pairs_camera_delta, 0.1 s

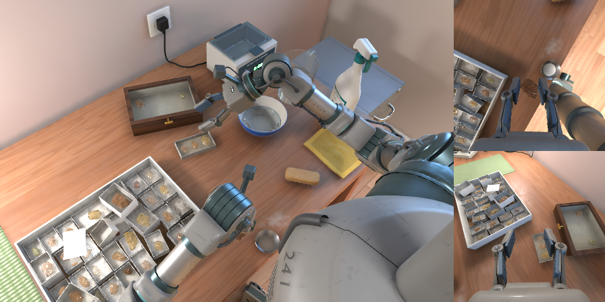R -61 -86 923, -80 46 38, -21 -81 54, 56. L 31 162 838, 12 30 95, 92 32 -22, 34. Base. Camera 1656, 3 -58 -81

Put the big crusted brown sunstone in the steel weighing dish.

R: position x=+13 y=-15 z=+4 rotation rx=-1.0 ry=-0.2 rz=+2.5 | L: position x=+37 y=+2 z=+15 rotation rx=-3.4 ry=-2.1 rz=+0.1 grip=-10
